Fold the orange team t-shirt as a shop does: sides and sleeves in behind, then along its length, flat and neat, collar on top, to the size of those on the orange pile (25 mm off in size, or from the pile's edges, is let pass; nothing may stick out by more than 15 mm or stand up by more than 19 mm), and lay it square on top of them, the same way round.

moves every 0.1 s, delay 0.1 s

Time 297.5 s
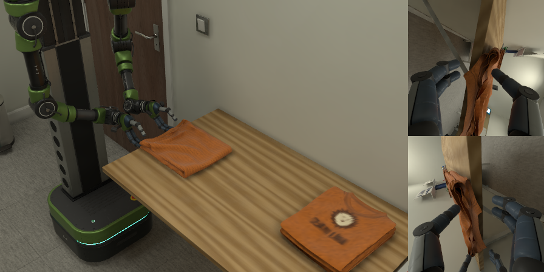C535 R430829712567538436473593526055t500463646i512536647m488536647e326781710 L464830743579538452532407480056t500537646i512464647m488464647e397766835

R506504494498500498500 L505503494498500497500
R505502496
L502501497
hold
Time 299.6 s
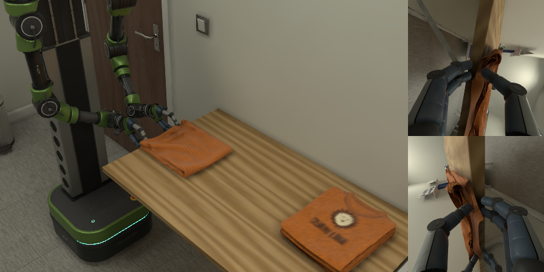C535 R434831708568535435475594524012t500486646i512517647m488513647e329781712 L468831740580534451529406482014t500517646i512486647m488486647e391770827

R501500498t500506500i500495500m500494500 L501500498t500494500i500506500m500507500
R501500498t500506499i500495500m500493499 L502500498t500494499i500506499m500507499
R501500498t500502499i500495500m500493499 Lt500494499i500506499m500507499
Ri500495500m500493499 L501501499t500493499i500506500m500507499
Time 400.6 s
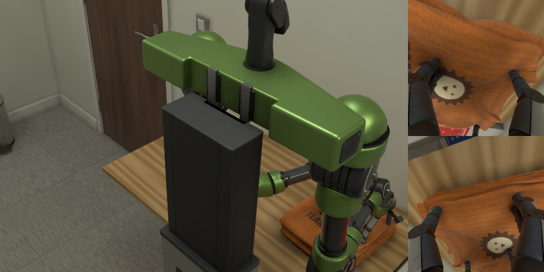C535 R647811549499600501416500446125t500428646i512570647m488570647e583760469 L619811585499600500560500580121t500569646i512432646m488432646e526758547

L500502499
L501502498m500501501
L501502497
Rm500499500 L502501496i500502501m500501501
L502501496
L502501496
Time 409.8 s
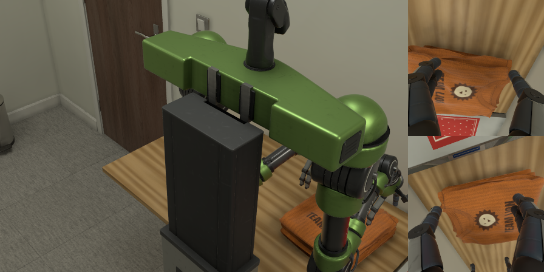C535 R646783544500600501416500446126t500428645i512571647m488571647e584760469 L603790598500600501571500570120t500569645i512432646m488432647e517759548

hold
L502501496500501500500t500496500i500505500m500504500
L505504492t500488500i500512500m500512500
L509508488500502500500t500488500i500512500m500512500
L510511486500502500500i500505500m500506500
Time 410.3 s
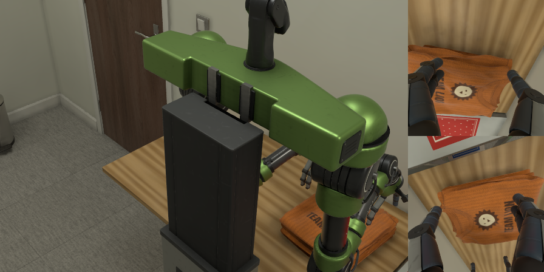C535 R646783544500600501416500446126t500428645i512571647m488571647e584760469 L604790597500600501572500570110t500564646i512438647m488437647e517759548

L511514485500502500500t500494501i500505501m500504501
L510517485500503500500t500497500i500504500m500503500
L509519487t500494500i500505500m500504500
L507521489500503499500t500487500i500510500m500510500
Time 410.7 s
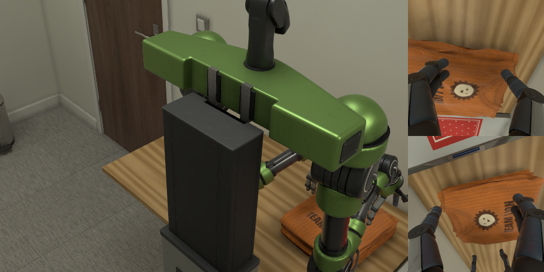C535 R646783544500600501416500446126t500428645i512571647m488571647e584760470 L607794593499600501573500568092t500554646i512446647m488445647e517759547

L505523492t500499500i500502500m500501500
L503525495t500505500i500497500
L502525497
L501525498500500500500
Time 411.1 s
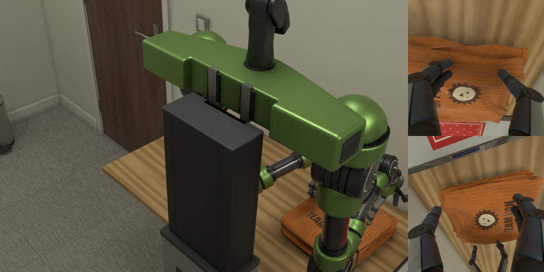C535 R646783544500600501416500446126t500428645i512571647m488571647e584760470 L609802590500600501575500566084t500550646i512450647m488449647e517760546

L500523498
L499520498
L499513499
L498507501
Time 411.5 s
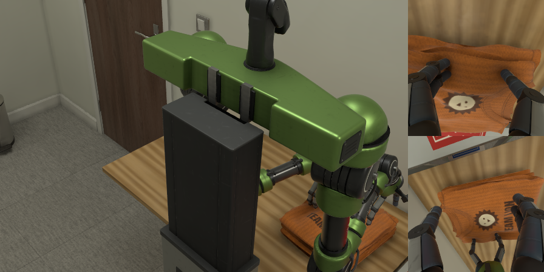C535 R646783544500600501416500446126t500428645i512571647m488571647e584760470 L610810590500600501575500566089t500554646i512447647m488448647e516760546

L497504502
L496504503t500501499m500499499
L495504503
L495503504i500501500
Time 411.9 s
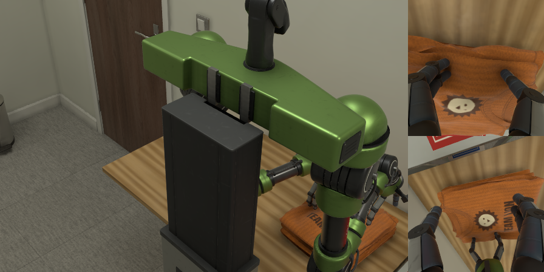C535 R645783544500600501416500446126t500428645i512571647m488571647e584760469 L610811590500600500575500566090t500553646i512447647m488447647e516760546

L494503504
hold
hold
L496503502m500500501
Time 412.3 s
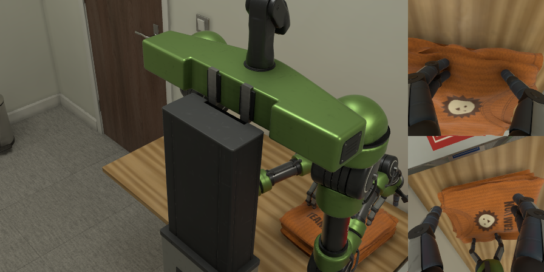C535 R646783544500600501416500446126t500428645i512571647m488571647e584760470 L609811591500600500575500566091t500554645i512446646m488446646e516760546

Lt500501501
Li500502501m500501501
Lt500500501
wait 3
Lt500498500i500503500m500503500
Lt500494500i500506500m500505500
Lt500491500i500508500m500508500
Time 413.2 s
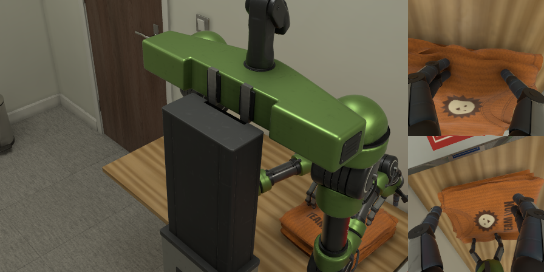C535 R646783544500600501416500446126t500428645i512571647m488571647e584760470 L609811591500600500575500566090t500554646i512447646m488447647e516760546

L497503501
Lt500495500
Li500506501
hold
Lt500499500
L498498501t500502500i500502501m500501501
L498490501t500511501i500492501m500492501
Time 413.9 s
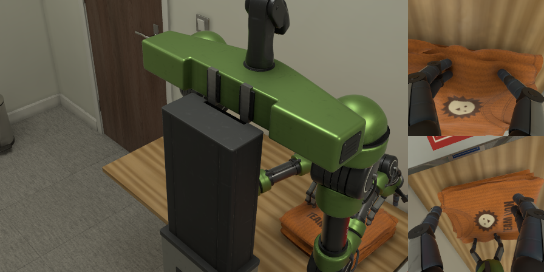C535 R646783544500600501416500446126t500428645i512571647m488571647e584760470 L608811591500600500575500566081t500548646i512450646m488451646e516760546

L498482501t500518500i500484500m500484500
L498474500t500518499i500483499m500483499
L498470498500499500500i500488499
L497468497500498500500i500495500m500495500
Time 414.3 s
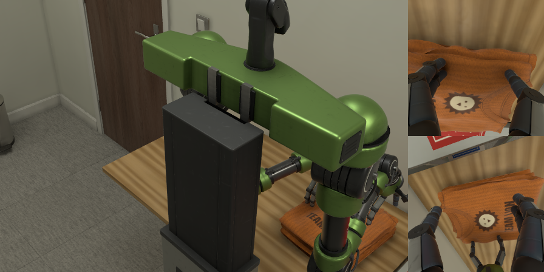C535 R646783544500600501416500446126t500428645i512571647m488571647e584760470 L608808592500600500575500566105t500562646i512439647m488440647e516760546

L494468495500496500500i500499500
L491470493500495500500
L487473491500495500500
L485476489500495500500
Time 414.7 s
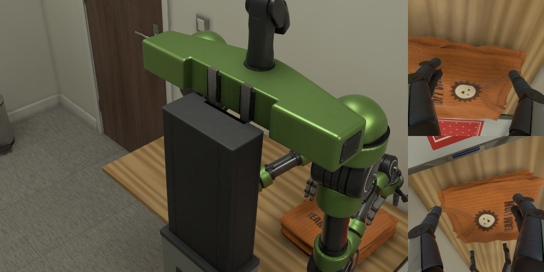C535 R646783544500600501416500446126t500428645i512571647m488571647e584760470 L607798591500600501573500568120t500569645i512432647m488432647e516760546

L484480488500495500500
L485484488500496500500
L489490491500497500500
L493495495
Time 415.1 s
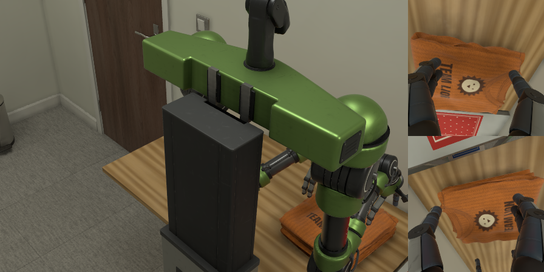C535 R646783544500600501416500446126t500428645i512571647m488571647e584760470 L603790588500600501569499572120t500569645i512432647m488432647e513760545

hold
hold
L499499499
hold
hold
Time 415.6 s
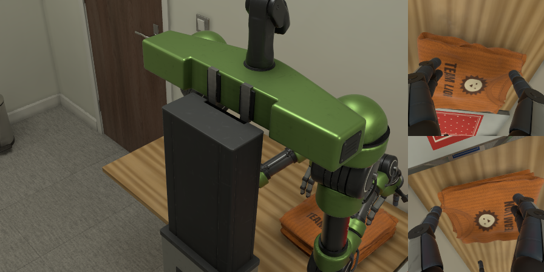C535 R646783544500600501416500446126t500428645i512571647m488571647e584760470 L601789586500600501568499574120t500569645i512432647m488432647e512760544

hold
L495501505
L492504511
L488508518500501500500
L485511521
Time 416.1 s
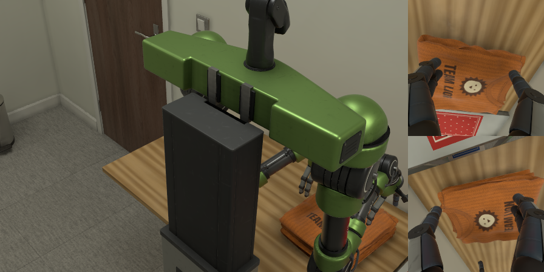C535 R646783544500600501416500446126t500428645i512571647m488571647e584760470 L600789587500600501568500574120t500569645i512432647m488432647e511760544

L484515523500502500500
L484518522
L486521519500502500500
L488523516
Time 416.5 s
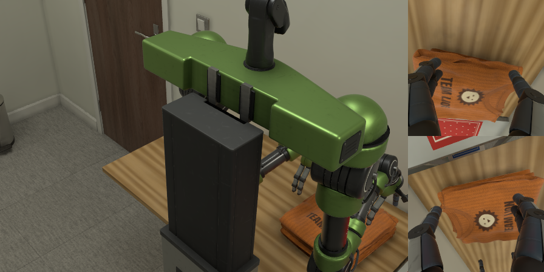C535 R646783544500600501416500446126t500428645i512571647m488571647e584760470 L595794595500600500569500572120t500569645i512432647m488432647e509761544

L490526512
L492528509
L494530506
L495530503
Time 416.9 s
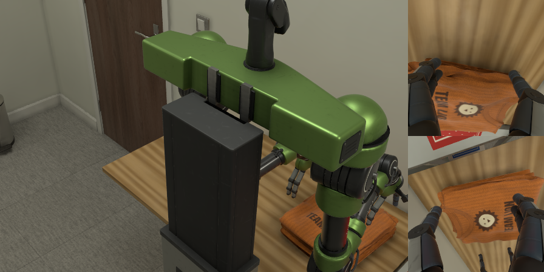C535 R646783544500600501416500446126t500428645i512571647m488571647e584760470 L592803599500600500570500572120t500569645i512432647m488432647e507761543

L496528502
L498524501
L500516499
L502509496
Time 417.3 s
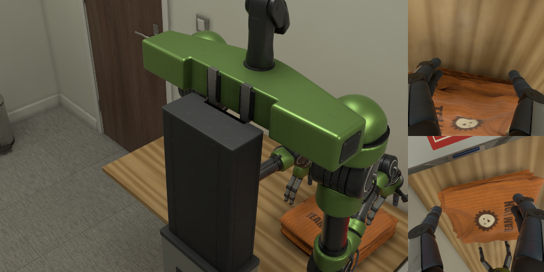C535 R646783544500600501416500446126t500428645i512571647m488571647e584760470 L591812600500600500570500572120t500569645i512432647m488432647e505761543

L504503494
L505501493500501500500
L506500493
L506500493
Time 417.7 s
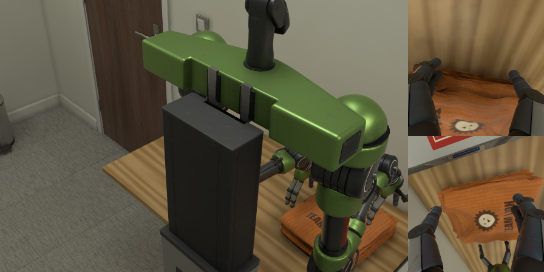C535 R646783544500600501416500446126t500428645i512571647m488571647e584760470 L592813599500600500570500571120t500569645i512432647m488432647e505761543

L505500493
L504500494
L504497497497500503500
L504494501493500507500
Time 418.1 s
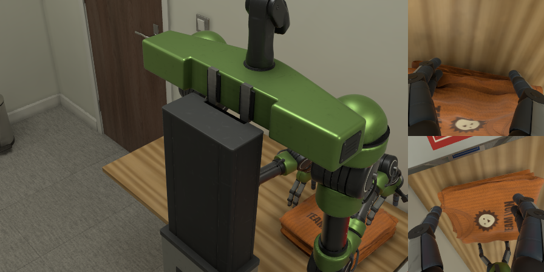C535 R646783544500600501416500446126t500428645i512571647m488571647e584760470 L594814597500600500570500571120t500569645i512432647m488432647e506761543

L505491505488500511500
L505490507485500514500
L506488507483500516500
L506487507483500517500
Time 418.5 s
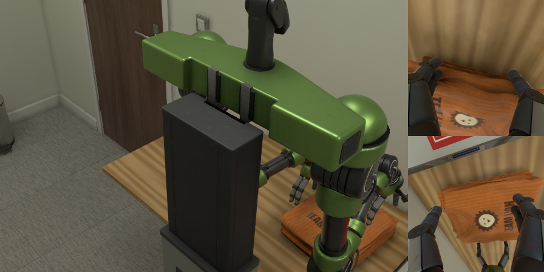C535 R646783544500600501416500446126t500428645i512571647m488571647e584760470 L596811598488598487569518570120t500569645i512432647m488432647e514760548

L505487507484500515500
L504489506487500513500
L504492502491500509500
L504496498
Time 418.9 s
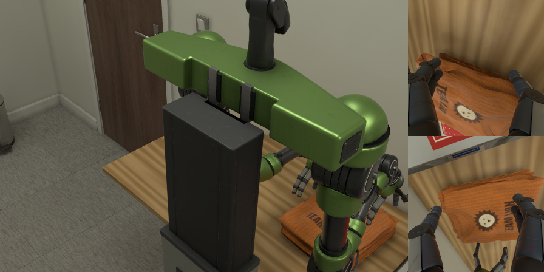C535 R646783544500600501416500446126t500428645i512571647m488571647e584760469 L597808600472592471564540565120t500569645i512432647m488432647e528756557

L504498495
L505499493
L506500492
L507500491
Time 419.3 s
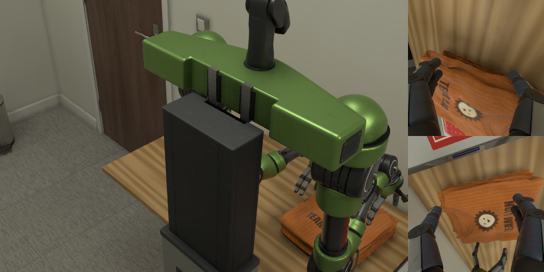C535 R646783544500600501416500446126t500428645i512571647m488571647e584760469 L599807598469590469563544564120t500569645i512432647m488432647e531754559

L507500491
L507500491
L506499492
L505499494
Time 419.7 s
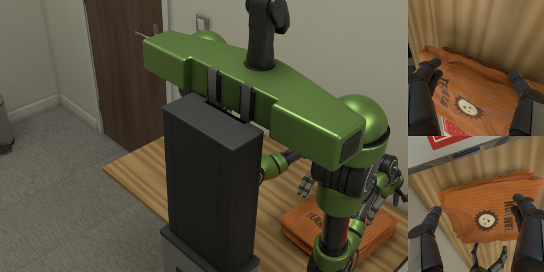C535 R646783544500600501416500446126t500428645i512571647m488571647e584760469 L601807596469590469563544564120t500569645i512432647m488432647e532754558

L503499496
hold
hold
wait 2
L499499503501498499500t500495501i500504500m500504500
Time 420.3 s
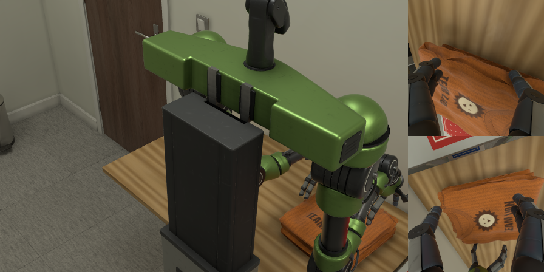C535 R646783544500600501416500446126t500428645i512571647m488571647e584760469 L602807595469590469563544564120t500569645i512432647m488432647e533754558

L498498507501496499500t500487500i500512500m500511500
L496497510501493498500i500512500m500511500
L496496512501492498500t500489500i500512500m500511500
L497496512501490499500t500488500i500512500m500511500
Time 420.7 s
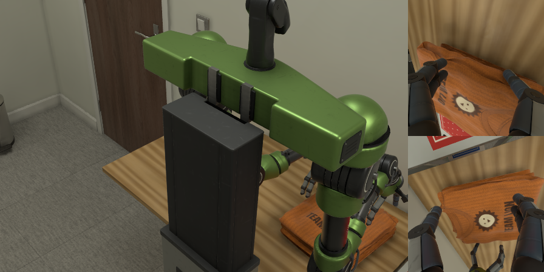C535 R646783544500600501416500446126t500428645i512571647m488571647e584760469 L602807597472591468560543568097t500557645i512444647m488442647e533754559

L499496511501488499500t500488500i500512500m500511500
L500495511500486500500t500488500i500512500m500511500
L501495510499483500500t500488500i500512500m500511500
L502494510498481501500t500490500i500511500m500511500
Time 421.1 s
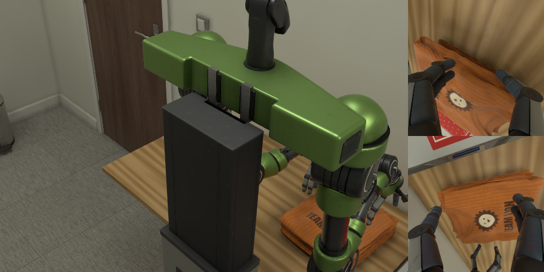C535 R646783544500600501416500446126t500428645i512571647m488571647e584760469 L602806601477591465551542575069t500543646i512458647m488456647e533753560

L503495511497480501500t500495500i500505500m500505500
L503494511497479501500t500497500i500504500m500505500
L504494510497478501500t500498500i500502500m500502500
L504494509497477501500t500491498i500507499m500507499
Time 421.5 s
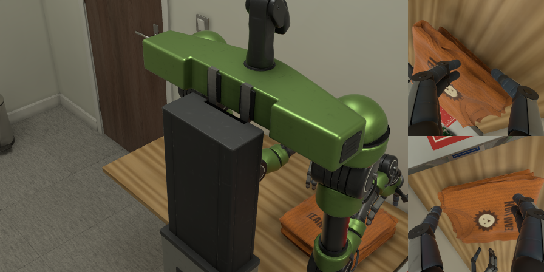C535 R646783544500600501416500446126t500428645i512571647m488571647e584760469 L603804604485589458532545583054t500535646i512466647m488464647e535752563

L504494509497477501500t500497499i500502499m500503499
L504495509497477501500t500501500i500499500
L505497508496477501500t500504501
L505498508494477500500
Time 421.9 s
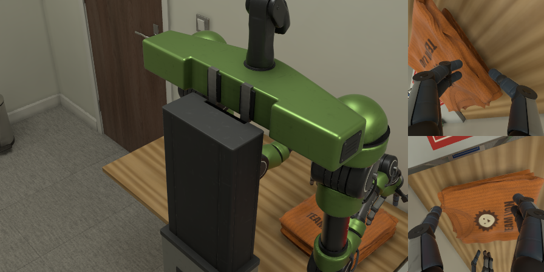C535 R646783544500600501416500446126t500428645i512571647m488571647e584760469 L605803607495588452509548587048t500532645i512468646m488467646e536750566

L506499507492477498500
L506500506491478497500
L506501504491478497500
L507501503491479497500
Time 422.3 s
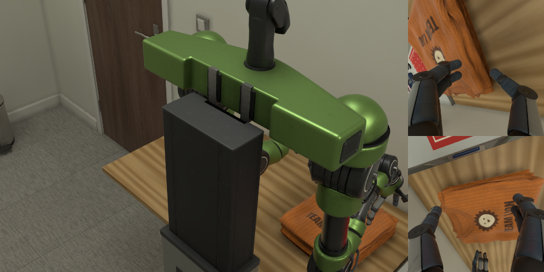C535 R646783544500600501416500446126t500428645i512571647m488571647e584760469 L608802609510583445488556582050t500534645i512467646m488467646e537749569

L507501502491480497500
L507502502492481496500
L508502501492481496500
L507503500492482497500
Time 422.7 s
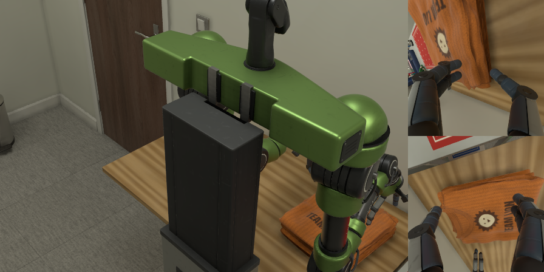C535 R646783544500600501416500446126t500428645i512571647m488571647e584760469 L610803610525577441473564572050t500534645i512467646m488467646e537748572

L507503499493483497500
L507503498493485497500
L507503498494486498500
L506503498494488498500
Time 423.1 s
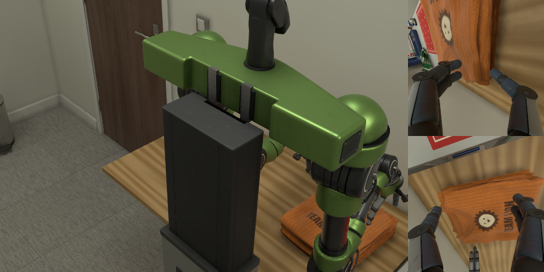C535 R646783544500600501416500446126t500428645i512571647m488571647e584760469 L613804610539571441463570561050t500534645i512467646m488467646e535749572

L505503498495489498500
hold
L501501499
hold
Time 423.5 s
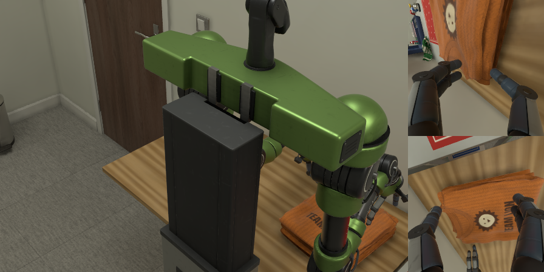C535 R646783544500600501416500446126t500428645i512571647m488571647e584760469 L615805609546567442458574552050t500534645i512467646m488467646e535749572

L500500499500499500500
hold
L499499499
hold
L499499499
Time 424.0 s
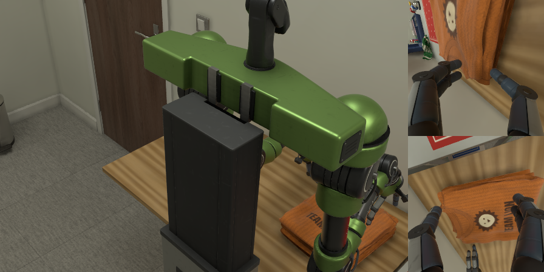C535 R646783544500600501416500446126t500428645i512571647m488571647e584760469 L615805609547567443457574552050t500534645i512467646m488467646e534749572

L501497494
L502496490
L502497486
L502500485
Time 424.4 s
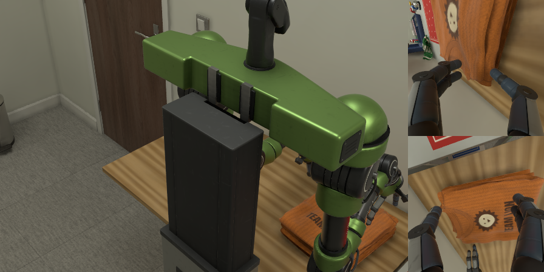C535 R646783544500600501416500446126t500428645i512571647m488571647e584760469 L616805608547567443457574552050t500534645i512467646m488467646e534749571

L503503486
L503506488
L504506490
L505504490
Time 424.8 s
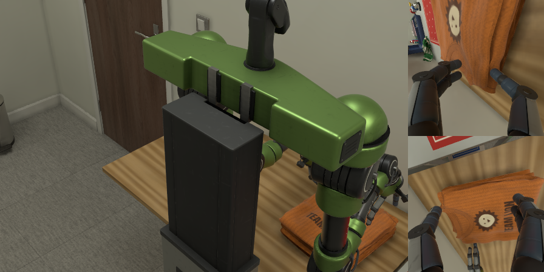C535 R646783544500600501416500446126t500428645i512571647m488571647e584760469 L617806604547567443457574552050t500534645i512467646m488467646e533751569

L506501490
L506499490
L507498491
L507498490
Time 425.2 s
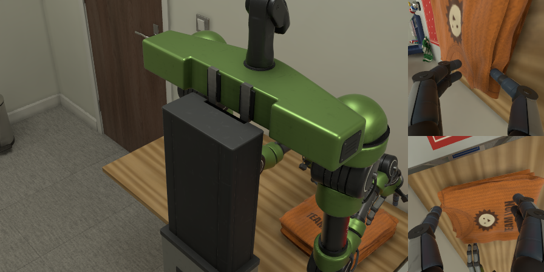C535 R645783544500600501416500446126t500428645i512571647m488571647e584760469 L619806601547567443457574552050t500534645i512467646m488467646e534751568

L507497491
L506496491
L504497493
hold
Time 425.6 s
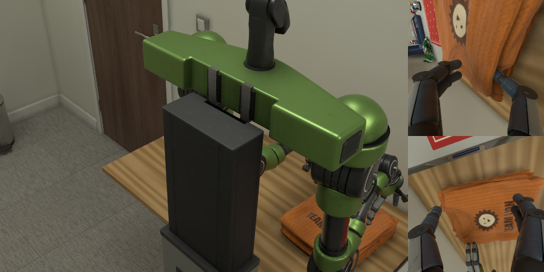C535 R646783544500600501416500446126t500428645i512571647m488571647e584760469 L621806598547567443457574552050t500534645i512467646m488467646e535751567

hold
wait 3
L499498500t500496500i500504500m500503500
L499497500t500495500i500505500m500504500
L499496500t500495500i500505500m500504500
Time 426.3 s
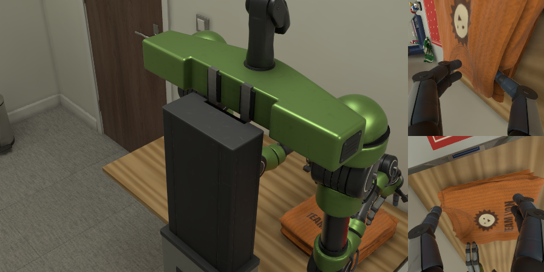C535 R646783544500600501416500446126t500428645i512571647m488571647e584760469 L621806598547567443457574552050t500534645i512467646m488467646e535751567

L499496500t500495500i500505500m500504500
L499496500t500495500i500505500m500504500
L499496500t500495500i500505500m500504500
L499496500t500495500i500505500m500504500
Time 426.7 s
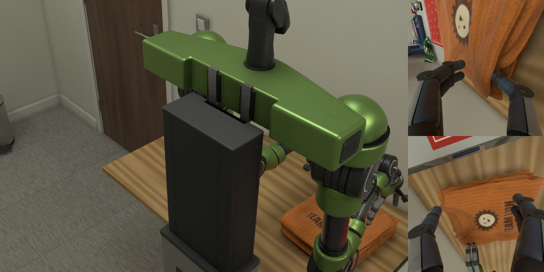C535 R646783544500600501416500446126t500428645i512571647m488571647e584760469 L621804598547567443457574552037t500527646i512474646m488473646e535751567

L498496501t500495500i500505500m500504500
L498496501t500495500i500505500m500504500
Lt500495500i500505500m500504500
L498498500t500495500i500505500m500504500
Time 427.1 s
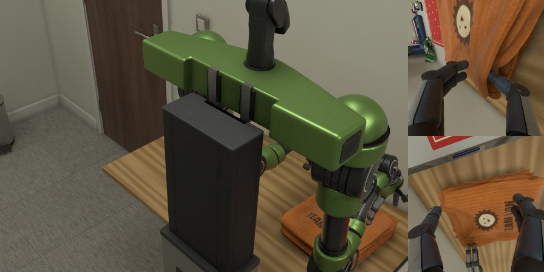C535 R646783544500600501416500446126t500428645i512571647m488571647e584760469 L621803598547567443457574552026t500521646i512480646m488477646e535751567

L498500501t500495500i500505500m500504501
L498501501t500495500i500505500m500504501
L498502501t500495500i500505500m500504500
L498502501t500495500i500505500m500506500
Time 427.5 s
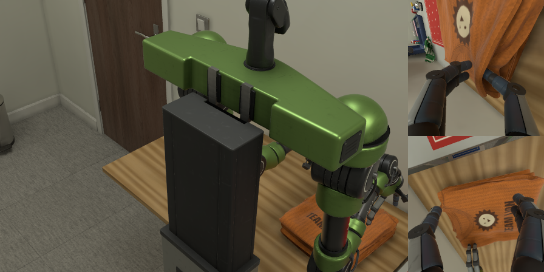C535 R646783544500600501416500446126t500428645i512571647m488571647e584760469 L621803599547567443457574552016t500516646i512485647m488481647e534751567

L497502502t500495500i500505500m500506500
L497502502t500495500i500505500m500505500
L497502501t500494500i500505500m500506500
L498502500t500494500i500506500m500506500
